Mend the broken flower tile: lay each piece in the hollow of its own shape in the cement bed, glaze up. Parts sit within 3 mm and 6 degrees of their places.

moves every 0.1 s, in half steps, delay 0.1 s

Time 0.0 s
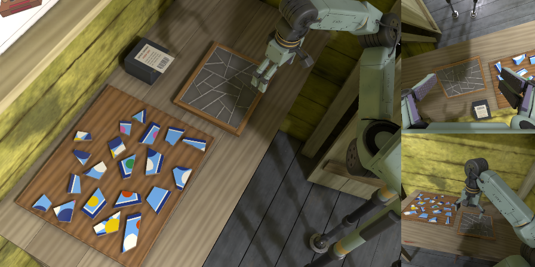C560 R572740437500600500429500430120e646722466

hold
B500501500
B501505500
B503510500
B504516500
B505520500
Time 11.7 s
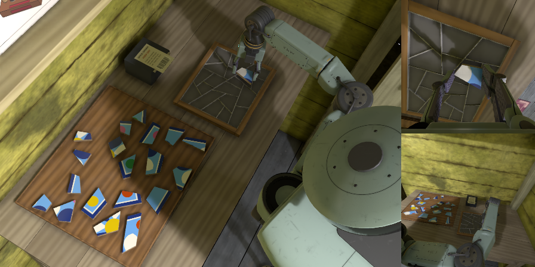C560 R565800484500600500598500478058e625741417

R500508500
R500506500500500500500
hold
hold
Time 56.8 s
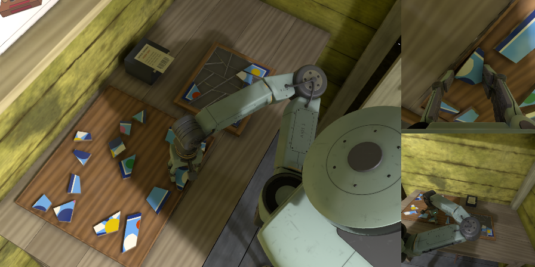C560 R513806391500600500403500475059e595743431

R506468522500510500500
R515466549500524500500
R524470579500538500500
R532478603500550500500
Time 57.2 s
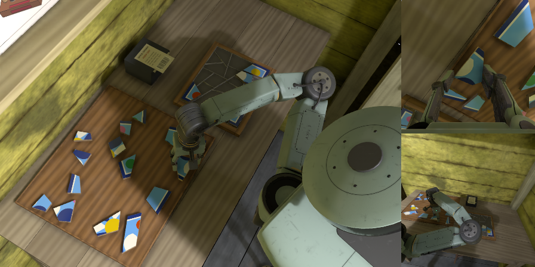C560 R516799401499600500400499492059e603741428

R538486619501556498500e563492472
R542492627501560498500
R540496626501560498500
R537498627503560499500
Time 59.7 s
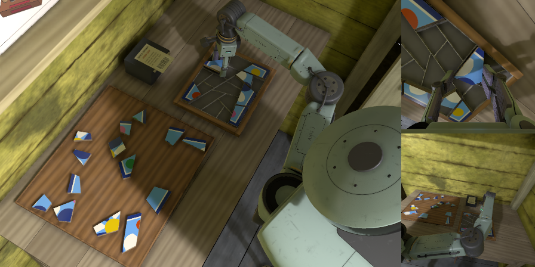C560 R544803492500600500484500599059e608746428

R500510500
R500506500
R500504500
R500502500
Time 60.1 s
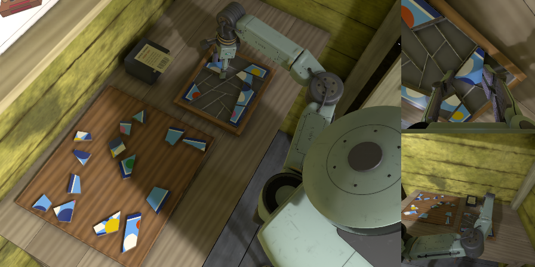C560 R544805492500600500484500599059e608747428

hold
hold
R500500500500500500510
R500500500500500500504
hold
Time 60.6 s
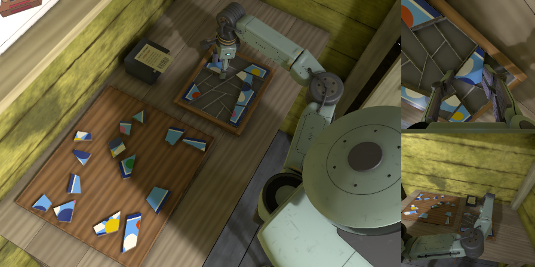C560 R544805492500600500484500599064e608747428

hold
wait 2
R500494500
R498484499
R495472496
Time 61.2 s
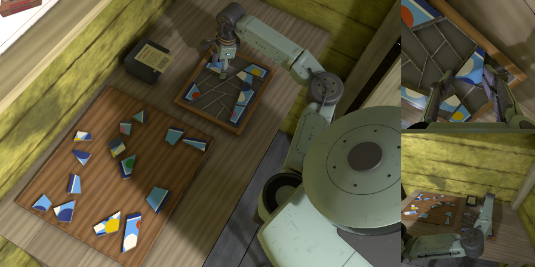C560 R544804492500600500484500599063e608746428

R488466487500498500484
R467464465500494500500
R443466444500490500500
R420472425500486500500
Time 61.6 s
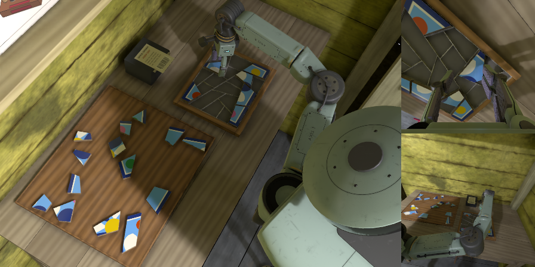C560 R539797486500600500481500598054e607742427

R412484415500486500500
R406492408500484500500
R406496408500484500500
R406498408498484499500
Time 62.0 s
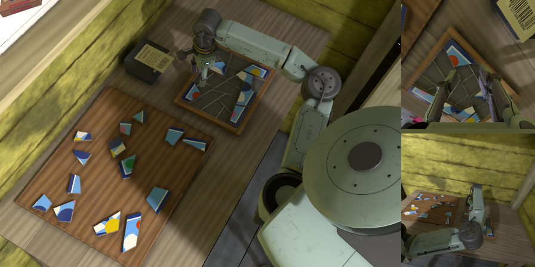C560 R520794468500600501470499595047e600738428

R404500407497484501500e441504517
R404500407497482501500e438516520
R407500411500484500500e430512517
R407500409500484500500
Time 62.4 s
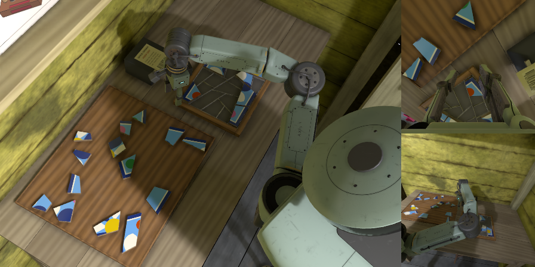C560 R500794448500600500458500591047e586739432

R406500408499484502500
R406500408499484502500
R406500408499484502500
R406500408500484500500
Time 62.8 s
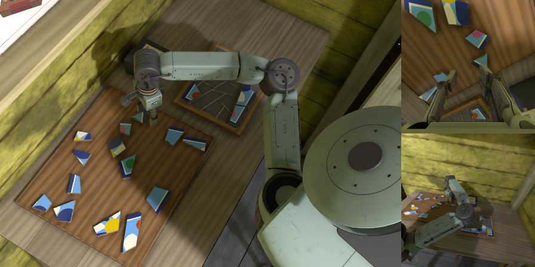C560 R480794428500600500448500585047e567738432

R404500407500482500500
R404500407499482502500
R406500408499484502500
R407500409499484502500
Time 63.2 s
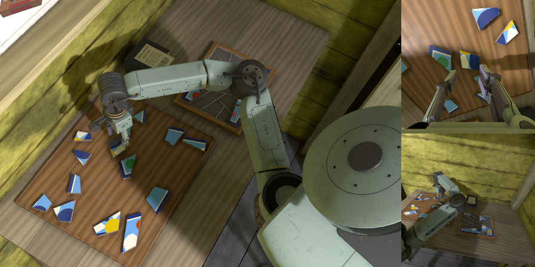C560 R459794408500600500437500578047e544738426

R406500408499484502500
R402500406499484502500
R404502407500484500500
R407504411500484500500
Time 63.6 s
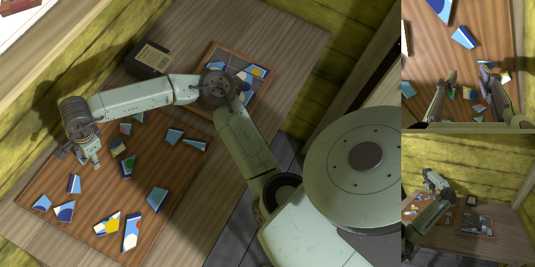C560 R439794388501600500429501570047e521740414

R405504410501484503500
R410510414501484503500
R416516419499484502500
R434524439499488502500
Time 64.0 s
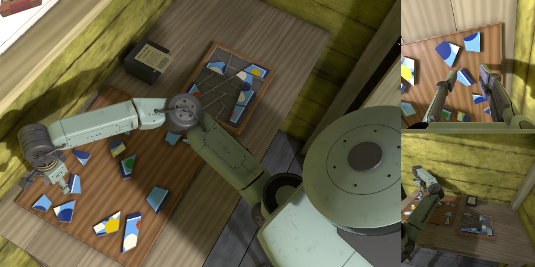C560 R420795368501600500421501561047e502744395

R454528460501492503500
R475528481
R490522494
R498516499
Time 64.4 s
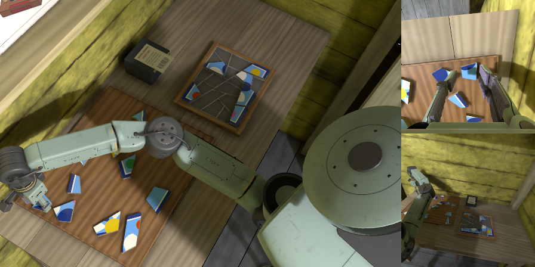C560 R411801361501600500418501557047e496748387

R500512500
R500508500
R499506502
hold
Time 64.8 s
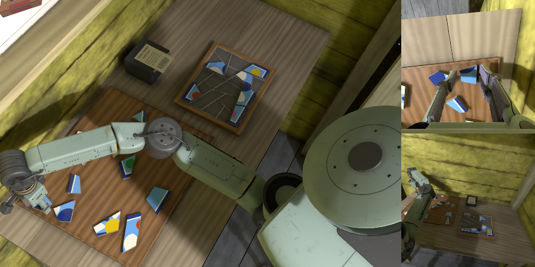C560 R411803360500600500418500557047e496749388

hold
hold
R501506498
R501514498
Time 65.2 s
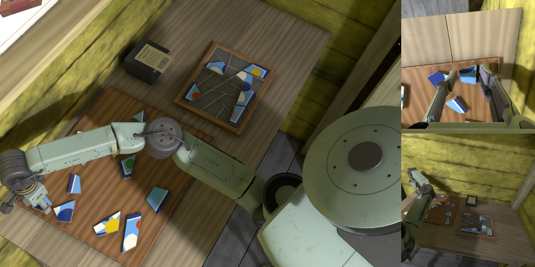C560 R411804360500600500418500557047e496749388

R500516500
R499512502
R500508500
R500506500
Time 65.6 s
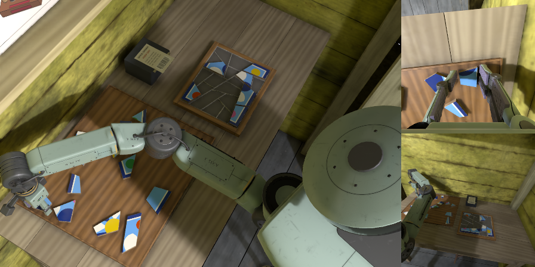C560 R411806360500600500418500557047e496750388

hold
hold
R500500500500500500487
hold
hold
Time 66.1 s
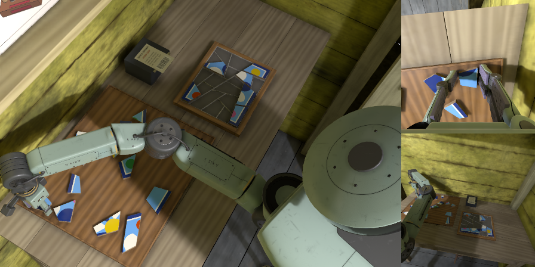C560 R411807360500600500418500557046e496751388

hold
hold
hold
hold
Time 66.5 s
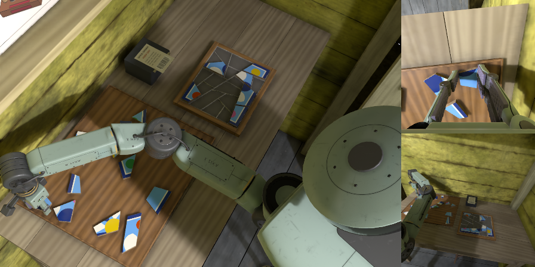C560 R411807360500600500418500557039e496751388

hold
R500492500
R502484501
R507474505500504500500
R517468516500514500500
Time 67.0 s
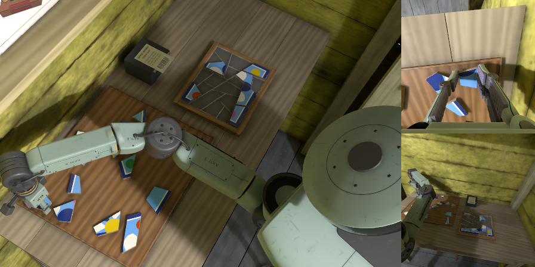C560 R411804361500600500418500558039e497749389

R541466538500532500500
R564468560500552500500
R581476576498566499500
R594486588498576499500
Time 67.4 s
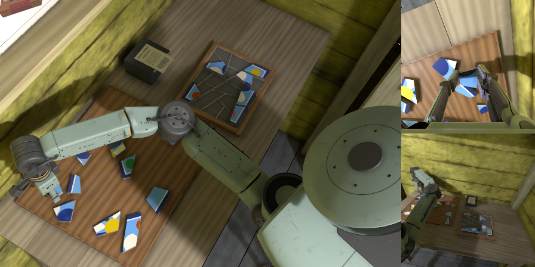C560 R424797372499600500443499582039e509743403

R597494591498580499500
R601498592499582497500e603482576
R599500592499580497500e602498569
R601500592499582497500
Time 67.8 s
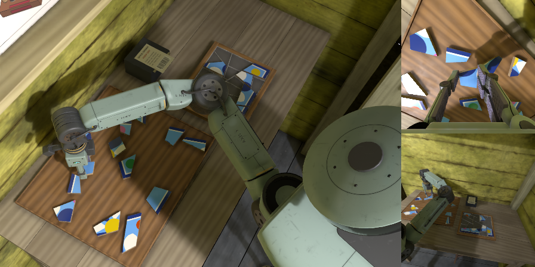C560 R444797392499600500499500600039e531739420

R601500592499582497500e608506554
R599500592501580498500e607510545
R599502592501580498500e608500533
R599500592499582497500
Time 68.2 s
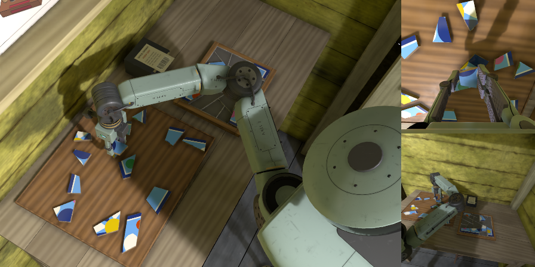C560 R466797412499600500556500583039e555739430

R599498592498582499500e606496515
R598500594501580498500e606516515
R597500591501578498500e598514507
R597500591501580498500
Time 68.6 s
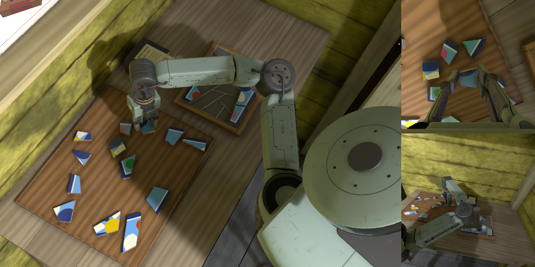C560 R487797432500600500593500537039e577740433

R599500592500582500500
R601500592500582500500
R599500592501580498500
R598500594501580498500
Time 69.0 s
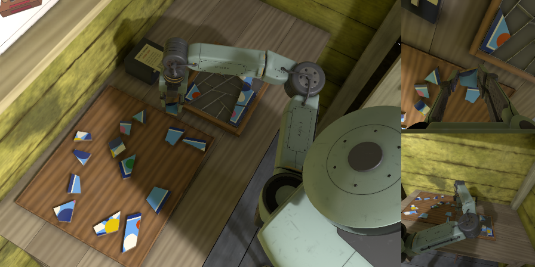C560 R508797451500600500598500478039e596738429

R597502591500580500500
R589504584500572500500e551524491
R572508568501560498500e538534498
R551512549501544498500
